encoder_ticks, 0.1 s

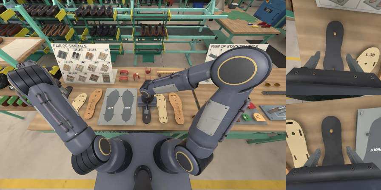R joints -26 32 11 119 -31 46 62, 330 -24 34, 0 0 -100, 0 100 0, 76. L joints 24 42 -37 56 12 72 127, 451 610 59, 0 0 -100, -1 -100 0, 76. Torso joints 505. Base. Head 0 56. Camera 44 2 627, 56 0 -83, 0 -100 0
1748,2411,2178,3403,1694,2574,2751,76,2324,2526,1627,2690,2183,2865,3497,76,505,0,0,2048,2048,2686

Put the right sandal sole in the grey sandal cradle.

1745,2433,2164,3414,1676,2540,2766,76,2324,2525,1627,2690,2183,2865,3497,76,505,0,0,2048,2048,2685
